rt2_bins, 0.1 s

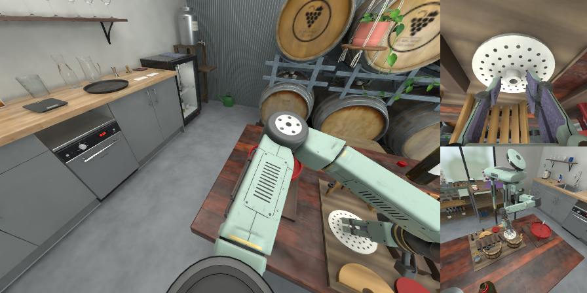R 439 -447 44, 49 -8 -87, 16 99 0, 42. Base. Head 0 40. Camera 241 0 555, 77 0 -64, 0 -100 0

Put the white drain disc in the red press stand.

0 128 128 128 128 128 128 225 128 128 128 128 128
